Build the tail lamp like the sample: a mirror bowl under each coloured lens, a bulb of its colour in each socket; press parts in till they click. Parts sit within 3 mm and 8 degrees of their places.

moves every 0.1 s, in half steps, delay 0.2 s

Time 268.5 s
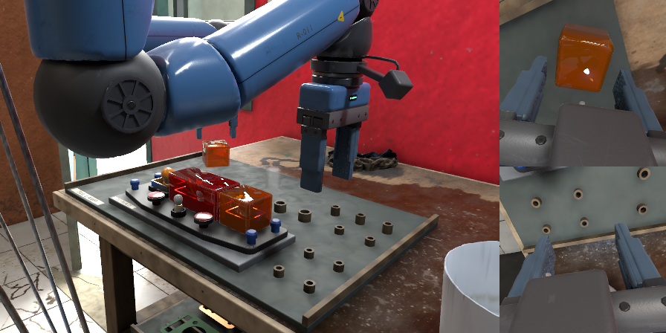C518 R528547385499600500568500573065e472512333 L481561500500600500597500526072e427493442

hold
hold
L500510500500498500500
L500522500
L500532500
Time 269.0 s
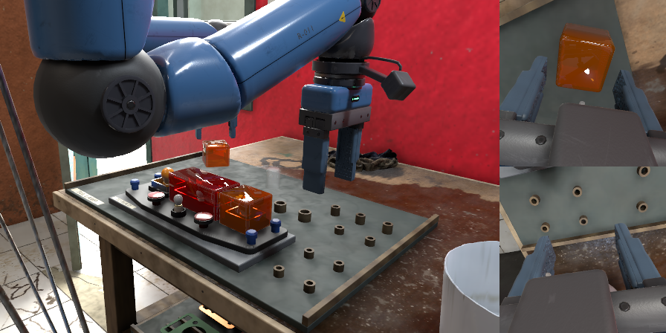C518 R529548385500600500568500573065e472512334 L481561500500600500597500526072e427493442

L500536500
L501530498
L500518500
L500506500
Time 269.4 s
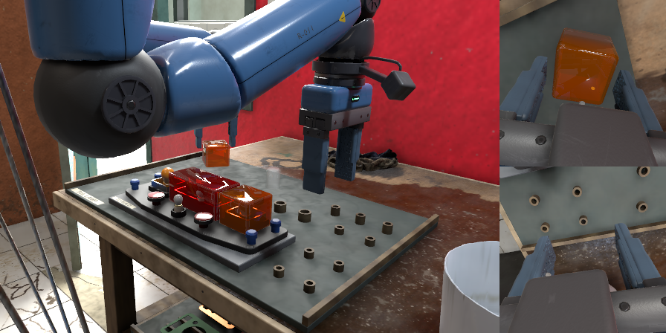C518 R529548385500600500568500573065e472512334 L481567500500600500596500527072e428492443

hold
L500500500500500500460
L500500500500500500460
L500500500500500500460
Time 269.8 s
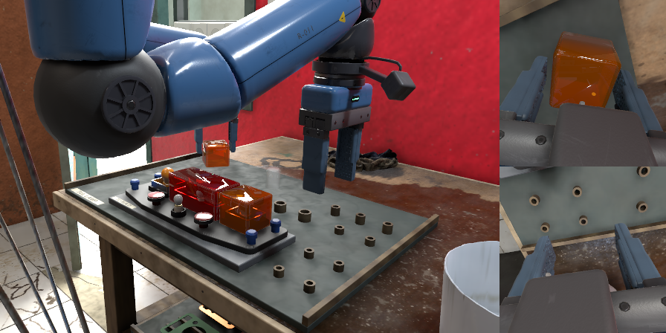C518 R529548385500600500568500573065e472512334 L481570500500600500596500527072e428491443

L500500500500500500460
L498500499500500500490
L498500499500500500490
L501498498500500500490
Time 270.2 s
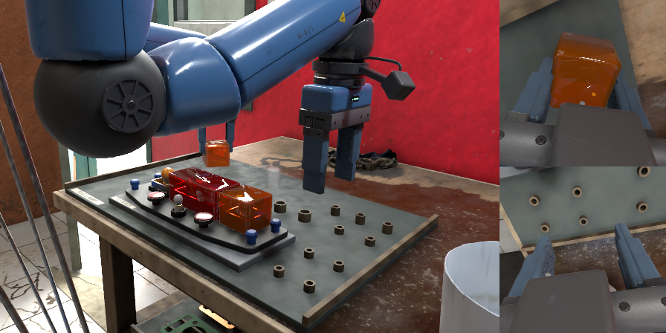C518 R529548385500600500568500573065e472512334 L481570500500600500596500527057e428491444

L501486498
L499468497
L495444485500496500500
L491426468500492500500
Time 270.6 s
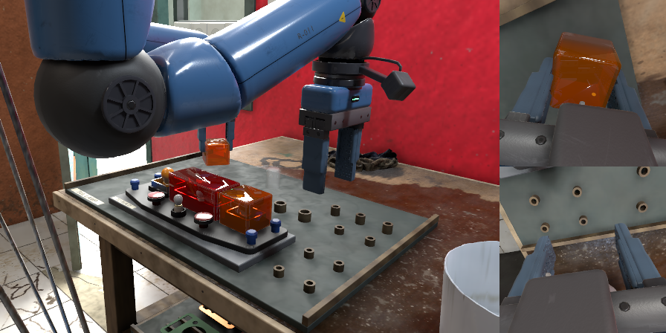C518 R529548385500600500568500573065e472512334 L481568500500600500596500527057e428492443

L486424445500486500500
L479436424499480502500
L475456408497478501500
L473472401498476499500
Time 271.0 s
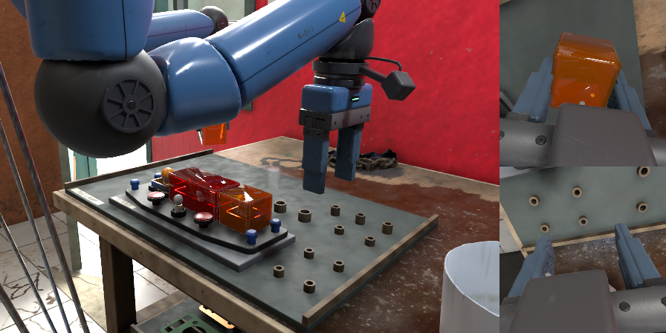C518 R529548385500600500568500573065e472512334 L479552491501600501594499534057e423498436

L472486398500474500500
L473494396499474502500
L473498396497474501500
L473500396498474499500
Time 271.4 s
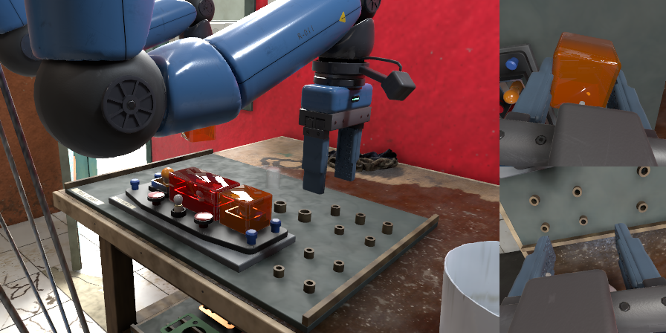C518 R529548385500600500568500573065e472512334 L473547470500600501586499551057e413506422

L472502398498474499500
L475502403499476502500
L479502418499480502500
L484508439498484499500
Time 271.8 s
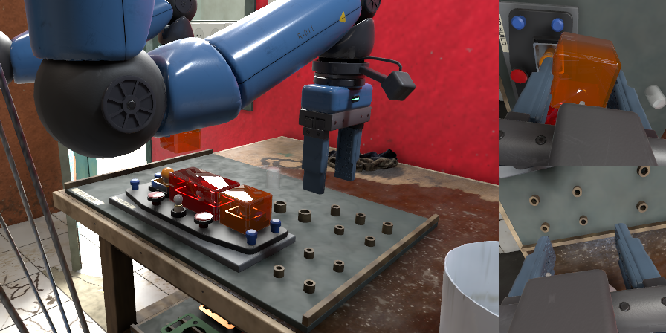C518 R529548385500600500568500573065e472512334 L467547447501600501575499567057e402511409

L490526466498490499500
L498542488
L500540500
L499526502
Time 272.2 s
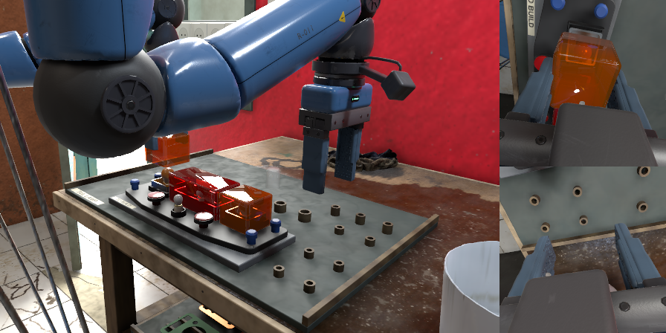C518 R529548385500600500568500573065e472512334 L464551436500600500567500574057e394512404

L500512500
hold
hold
hold
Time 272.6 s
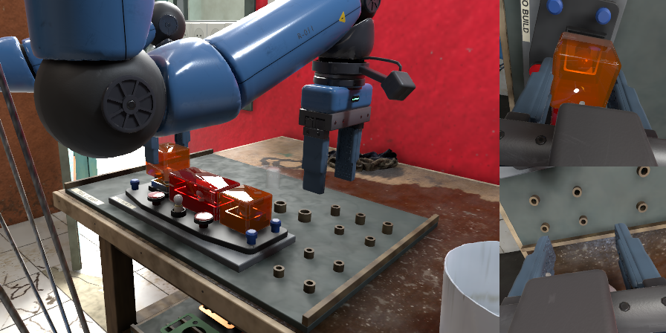C518 R529548385500600500568500573065e472512334 L464556436500600500567500574057e393512403

L500508500
L497518501
L497522501
L500522500
L500520500
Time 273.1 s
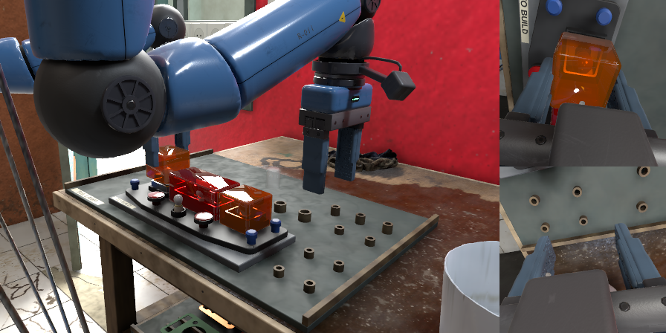C518 R529548385500600500568500573065e472512334 L464558436500600500568500574057e392512403

L500518500
L498518499
L498518499
L500520500
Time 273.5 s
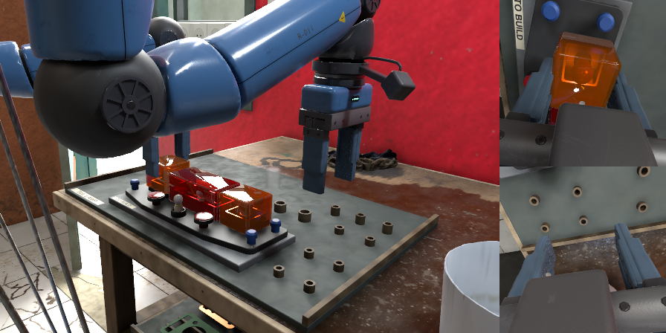C518 R529548385500600500568500573065e472512334 L464562437500600500568500574057e392512403

L500524500
L500530500
L500532500
hold
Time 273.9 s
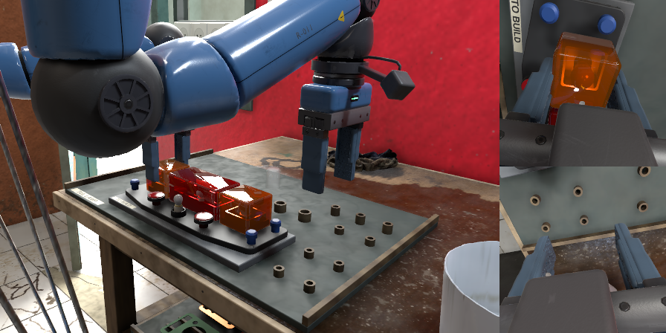C518 R529547384500600500568500573065e472512334 L464564436500600500568500574057e392512403

R503502503
hold
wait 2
L498522499
L498512499500500500510
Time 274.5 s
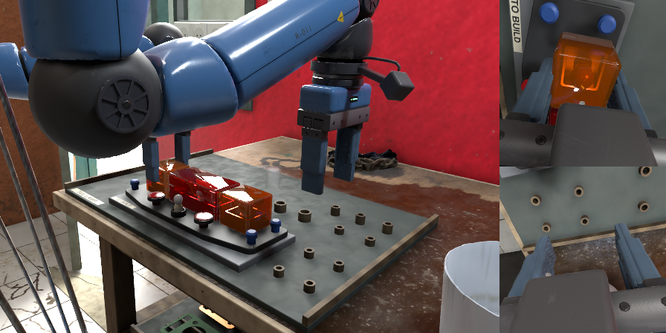C518 R528548384500600500568500573065e472512333 L464564436500600500568500574057e392512403

L500506500500500500505
L500502500500500500508
hold
L500496500
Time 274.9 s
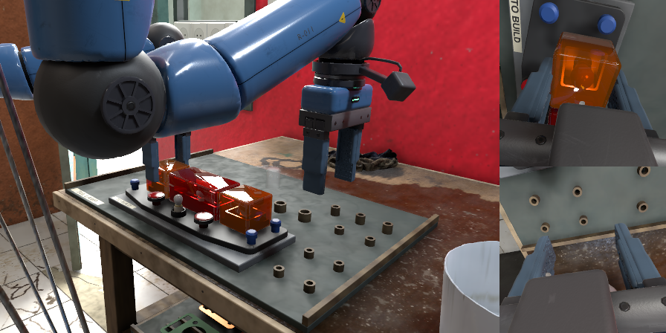C518 R529548385500600500568500573065e472512334 L464564436500600500568500574062e392512402

L500484500
L500470500
L500458500
L504452502500502500480
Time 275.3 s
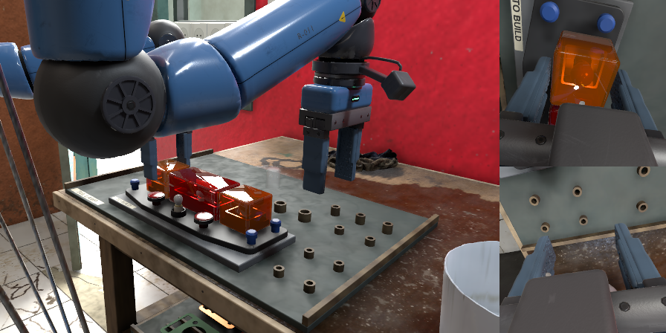C518 R529548385500600500568500573065e472512334 L464562436500600500568500574065e392512402

L526466511500510500500
L551486523499520502500
L573496534499528502500
L585500541500534500500
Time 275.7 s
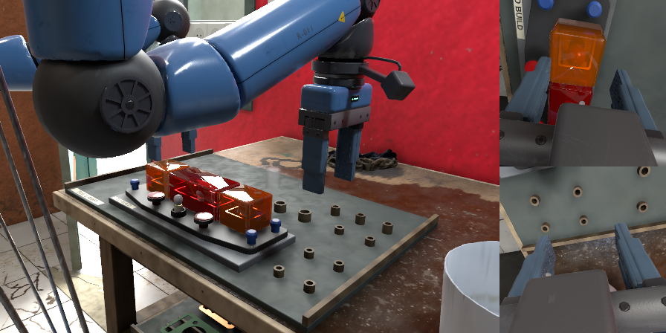C518 R529548385500600500568500573065e472512334 L468554438500600500571500570065e395512404

L590500543501536498500
L590500543501536498500
L590502543501536498500
L589504541500534500500
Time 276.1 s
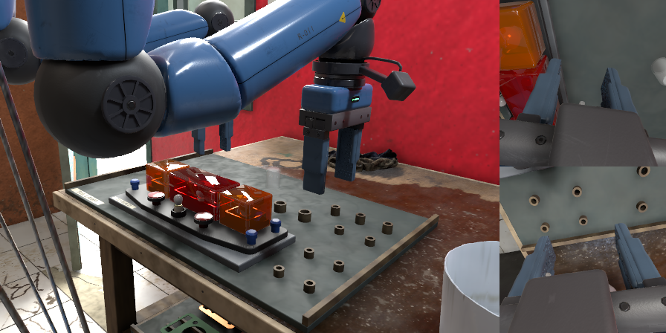C518 R529548385500600500568500573065e472512334 L486554447500600500587500549045e412508412

L587510540500534500500
L582518538501532498500
L565528531501526498500
L545532523501518498500
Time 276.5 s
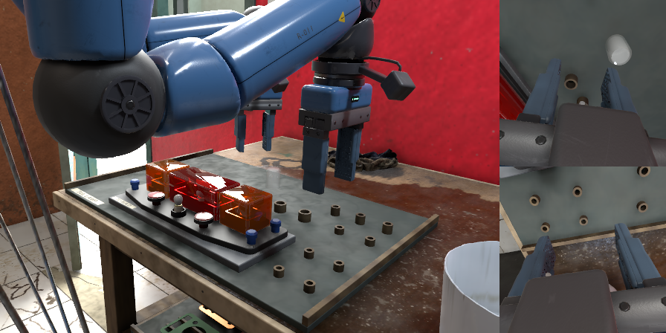C518 R529548385500600500568500573065e472512334 L504555455499600500596501528045e432498421

L523528512501510498500
L507522503
L500512500
L500504500
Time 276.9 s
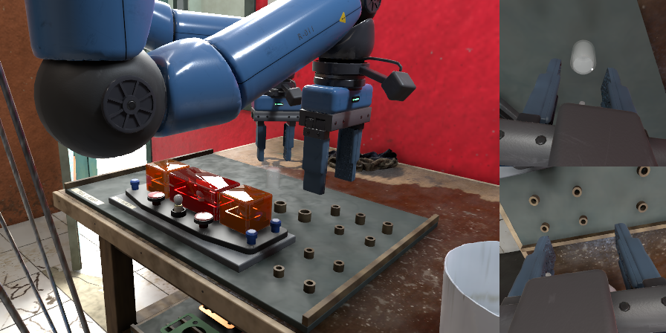C518 R529548385500600500568500573065e472512334 L514562460500600500599500513045e443489427

hold
hold
L499510497
L499520497
L500528500
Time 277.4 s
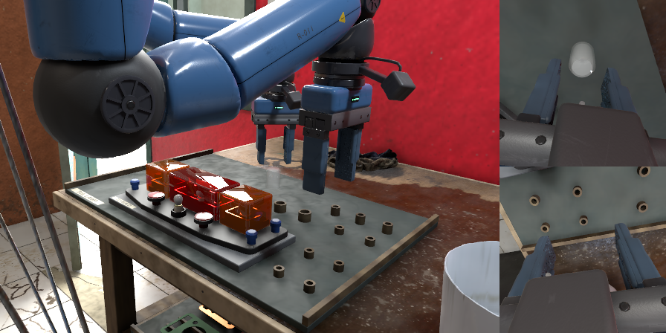C518 R529548385500600500568500573065e472512334 L515563460500600500599500513045e444489427

L500532500
L500526500
L500516500
L500508500
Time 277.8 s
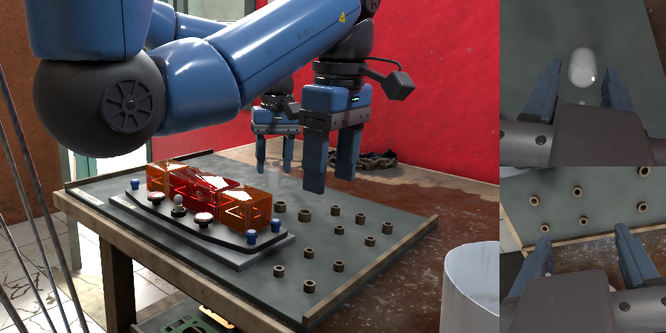C518 R529548385500600500568500573065e472512334 L514569460500600500599500513045e445487428

hold
hold
L500498500500500500460
L500500500500500500460
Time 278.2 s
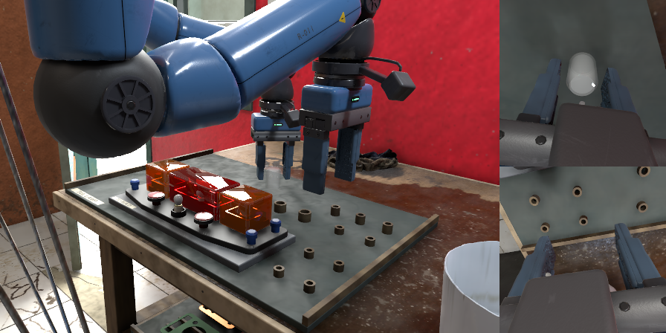C518 R529548385500600500568500573065e472512334 L514572460500600500599500513045e446486428

L500500500500500500460
L500498500500500500464
hold
hold
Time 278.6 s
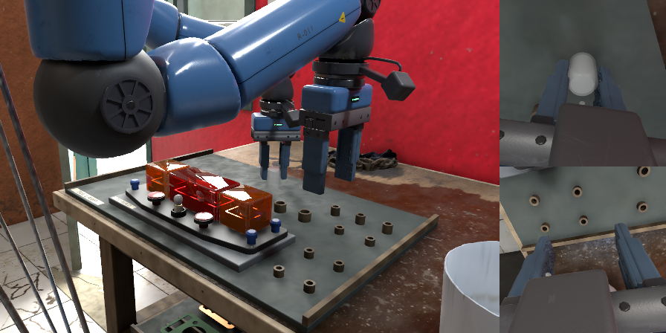C518 R529548385500600500568500573065e472512334 L515572460500600500599500513030e446486428

L498498499
L498488499
L499472497500502500500
L492448488500506500500
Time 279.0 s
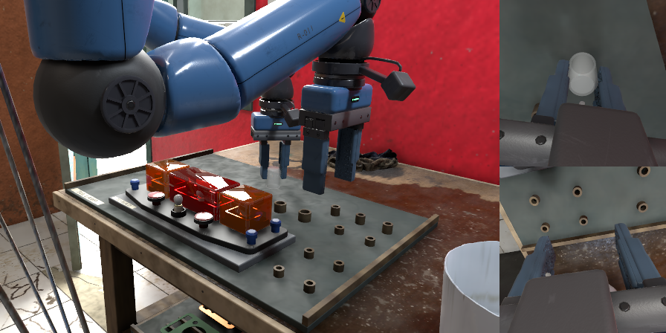C518 R529548385500600500568500573065e472512334 L514571460500600500599500513030e446486428

L479430476500508500500
L465430458500514500500
L452440442499522502500
L442456431499528502500
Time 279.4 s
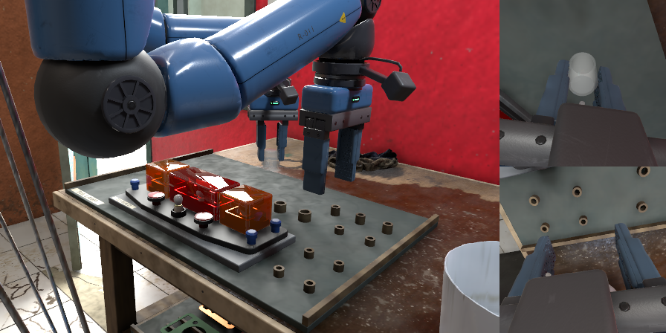C518 R529548385500600500568500573065e472512334 L512559457501600500600499508030e440492424

L438472425499530502500
L437486421499530502500
L435494420499532502500
L435498422499532502500
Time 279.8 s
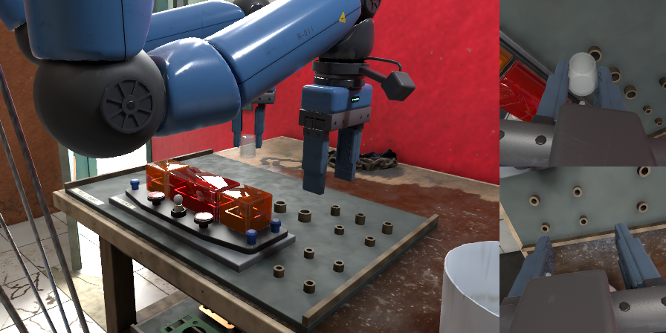C518 R529548385500600500568500573065e472512334 L499550441501600500599499487030e426503415

L435500422499532502500
L435502420499532502500
L438502423500530500500
L446502435498526499500
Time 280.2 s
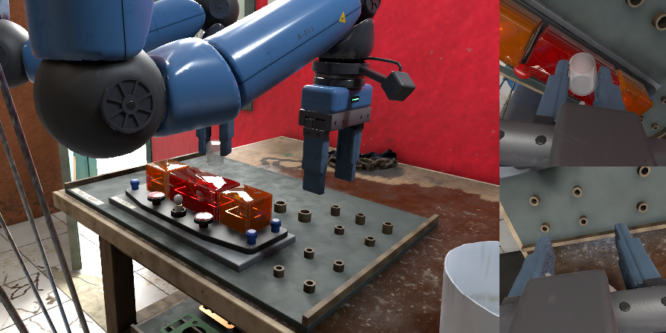C518 R529548385500600500568500573065e472512334 L485549424500600500593500464030e411509407

L456506448497520501500
L472518467499512502500
L487530484499506502500
L496528494
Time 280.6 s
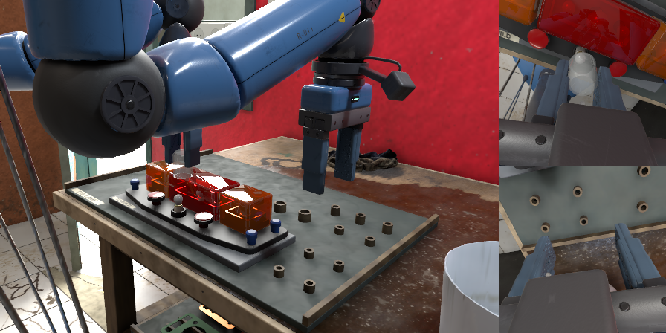C518 R529548385500600500568500573065e472512334 L474550411500600500585500448030e398512402

L499520497
L500512500
L500504500
hold
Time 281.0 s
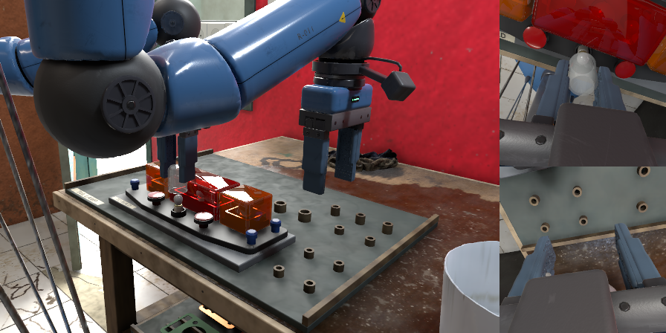C518 R529548385500600500568500573065e472512334 L473556409499600500584500447030e395512402

hold
hold
L500512500
L500524500
L500528500
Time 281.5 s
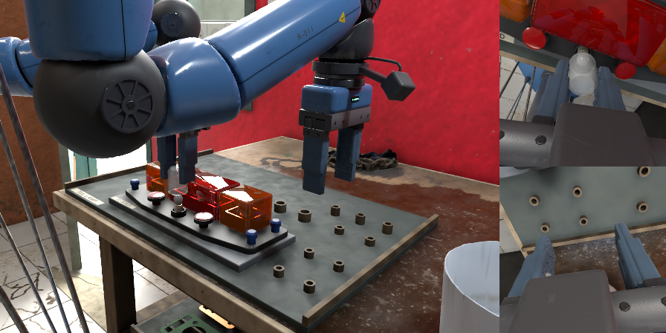C518 R529548385500600500568500573065e472512334 L473556409500600500585500447030e395512402

L500528500
L500524500
L498520499
L500518500
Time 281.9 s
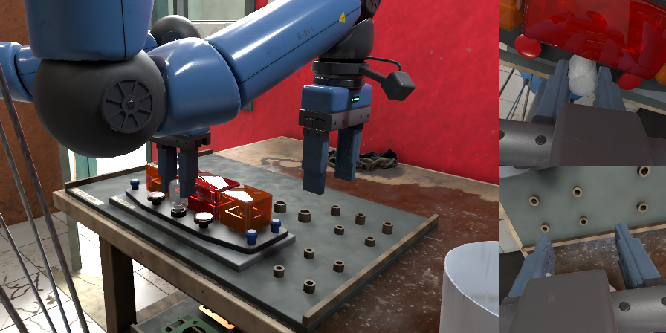C518 R529548385500600500568500573065e472512334 L473563410499600500585500447030e394512402

L500518500
L500518500
L500522500
L500528500
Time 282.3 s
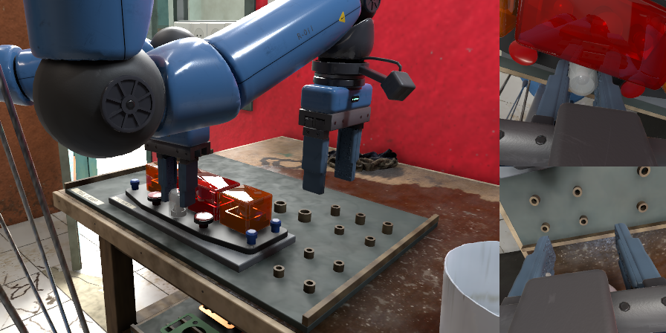C518 R529548385500600500568500573065e472512334 L473566409500600500585500447030e394512401

L500530500
hold
L500530500500502500500
hold
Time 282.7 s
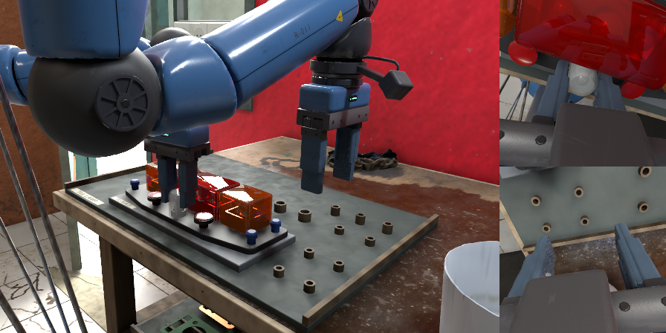C518 R528547384500600500568500573065e472512333 L473566409500600500585500447030e394512402

hold
L500520500
L500512500499500502510
L500506500499500502505
L500504500500502500509
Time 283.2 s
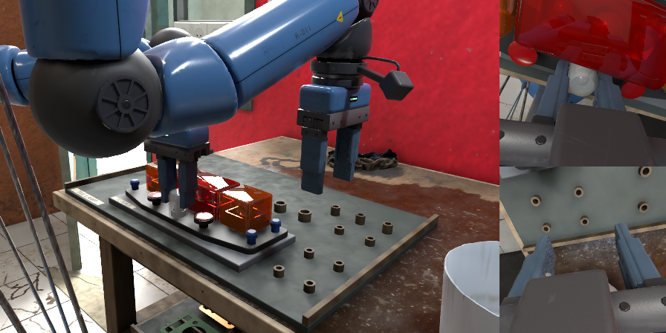C518 R528548384500600500568500573065e472512333 L473566409500600500585500447030e394512401

L500500500
L498494499
L498484499
L500470500
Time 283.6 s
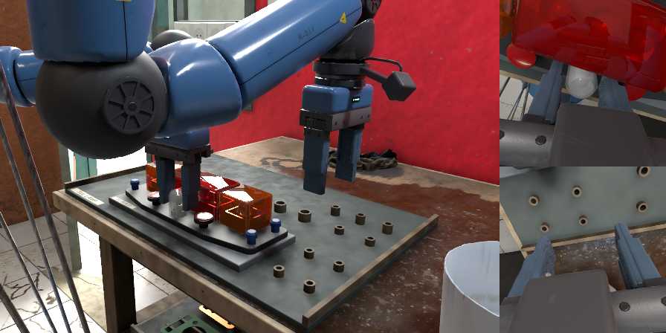C518 R529548385500600500568500573065e472512334 L473567410500600500584500446040e394512401

L504444502
L506426507500500500540
L523432524500500500540
L537448541499500502540
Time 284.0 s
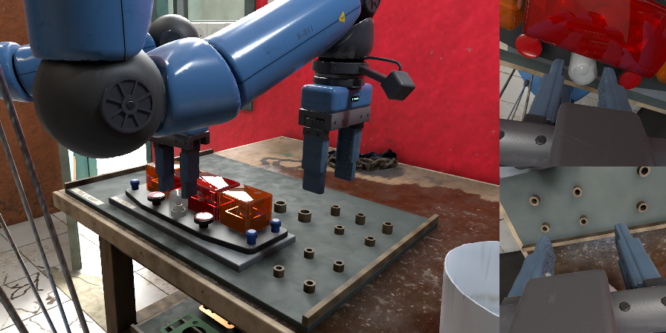C518 R529548385500600500568500573065e472512334 L473560410500600500584500446039e394512402

L543468548499500502527
L542484545
L531494534
L518498520
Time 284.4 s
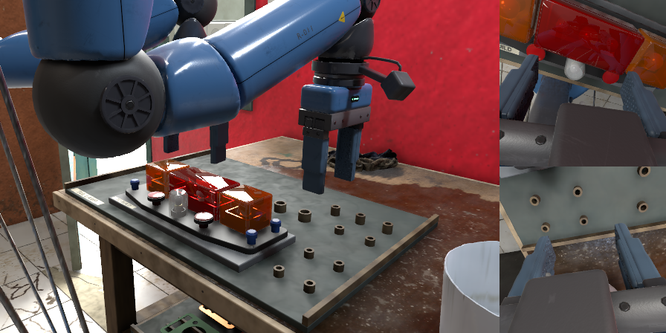C518 R529548385500600500568500573065e472512334 L480548417500600500584500446094e404511404

L507500509
hold
hold
hold
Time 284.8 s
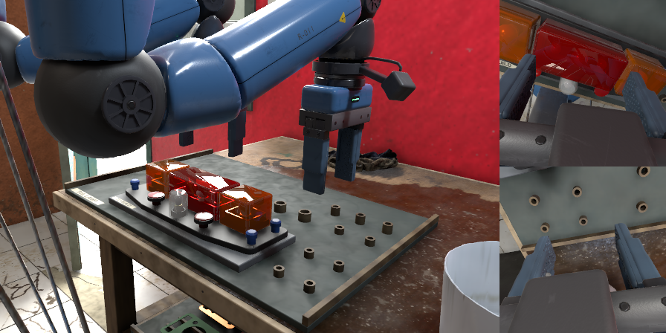C518 R529548385500600500568500573065e472512334 L485547422500600500584500446094e410509406

hold
hold
hold
hold
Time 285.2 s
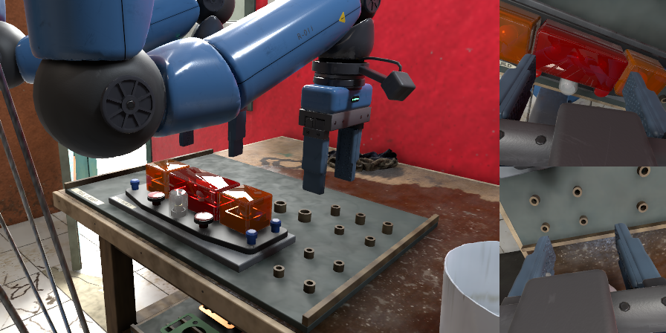C518 R529548385500600500568500573065e472512334 L485547423500600500584500446094e410509406

hold
hold
hold
hold
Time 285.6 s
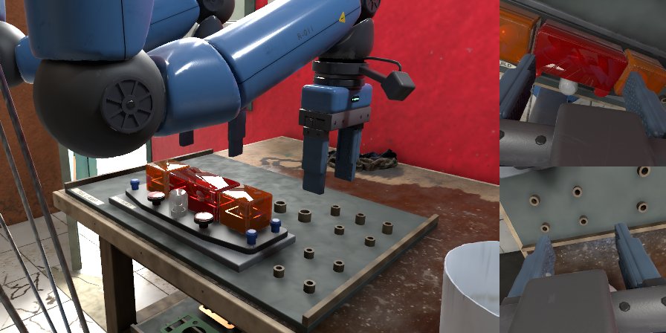C518 R529548385500600500568500573065e472512334 L485547422500600500584500446094e410509406

done
